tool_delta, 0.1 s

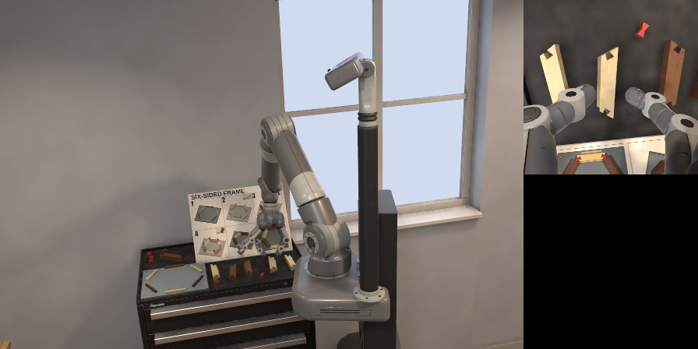R -28 938 1902, -5 98 -17, -100 -6 -7, 35, tips 0 -30 176, 30 125 157, 0 28 178, -30 125 157. Base. Camera 1007, -2 30 95, 100 7 0

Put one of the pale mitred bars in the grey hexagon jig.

R498500501500499500501t500499500i500500500m500500500r500500500
